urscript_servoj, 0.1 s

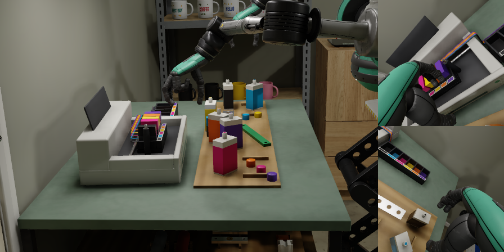R joints 58 110 -40 118 97 -58 17, 430 -432 244, -1 0 -100, 100 0 -1, 63, tips 15 8 124, 23 86 126, 6 86 125, -10 40 66, -22 39 59. L joints 109 14 -103 83 63 -77 77, 597 -11 150, 0 11 -99, -100 -7 -1, 63, tips 15 -8 125, 24 -86 125, 6 -86 125, -10 -40 65, -22 -39 59. Torso joints 225. Base. Camera 433 1466 528, 10 -95 -29, -99 -9 -4
servoj([1.0142, 1.9217, -0.7036, 2.0668, 1.6843, -1.0189, 0.3006]) # right
rq_move(88) # right
set_thumb([0.015, 0.008, 0.124]) # right
set_index([0.023, 0.086, 0.126]) # right
set_middle([0.006, 0.086, 0.125]) # right
set_ring([-0.010, 0.040, 0.066]) # right
set_little([-0.022, 0.039, 0.059]) # right
servoj([1.9024, 0.2406, -1.7953, 1.4506, 1.1001, -1.3407, 1.3412]) # left
rq_move(87) # left
set_thumb([0.015, -0.008, 0.125]) # left
set_index([0.024, -0.086, 0.125]) # left
set_middle([0.006, -0.086, 0.125]) # left
set_ring([-0.010, -0.040, 0.065]) # left
set_little([-0.022, -0.039, 0.059]) # left
set_torso([0.225])
set_base([0.000, 0.000, 0.0000])

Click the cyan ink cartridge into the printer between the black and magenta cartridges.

servoj([1.0137, 1.9212, -0.7039, 2.0669, 1.6834, -1.0181, 0.3016]) # right
set_index([0.024, 0.086, 0.126]) # right
set_ring([-0.010, 0.041, 0.066]) # right
set_little([-0.021, 0.039, 0.059]) # right
servoj([1.8830, 0.1082, -1.7912, 1.4268, 1.0860, -1.4286, 1.4236]) # left
set_index([0.024, -0.087, 0.125]) # left
set_middle([0.006, -0.087, 0.125]) # left
set_ring([-0.010, -0.040, 0.066]) # left
set_little([-0.021, -0.039, 0.060]) # left
set_base([0.000, 0.000, -0.0001])
